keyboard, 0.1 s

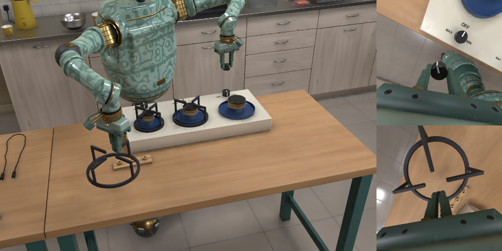R -271 766 1093, 0 100 1, -84 -1 54, 7. L 156 770 1758, 0 100 0, -89 0 -45, 34. Base. Camera 947, -2 53 85, 100 4 0

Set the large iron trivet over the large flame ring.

R> r16 x7 L> a19 s14 e3 x11
